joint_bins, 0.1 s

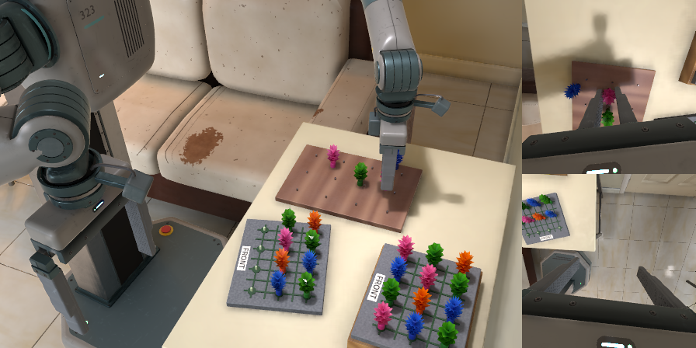R joints 104 74 -85 112 -79 105 -140, 489 -457 272, 0 0 -100, 0 -100 0, 128. L joints 89 25 -104 85 -89 76 -100, 668 124 44, 0 0 -100, 34 -94 0, 26. Torso joints 684. Base. Camera 923 -758 867, -40 63 -66, 87 48 -7

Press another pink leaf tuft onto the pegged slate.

128 128 128 128 128 128 128 255 134 128 129 130 133 132 129 0 128 128 128 128
